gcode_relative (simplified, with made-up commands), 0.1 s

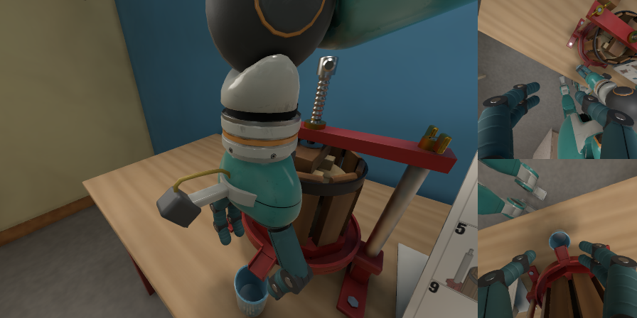R 331 -15 141, 1 1 -100, 81 59 1, 66, tips 0 -42 145, 12 41 147, -12 41 146. L 400 120 422, 0 -1 -100, -24 -97 1, 54, tips 0 36 145, 12 -35 147, -12 -35 146. Base. Head 0 28. Camera 199 0 345, 88 0 -47, 0 -100 0

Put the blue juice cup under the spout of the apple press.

T1 G91 G1 X-0.5 Y-3.0 Z24.0 A0.0 B0.0 C0.0 S66.3
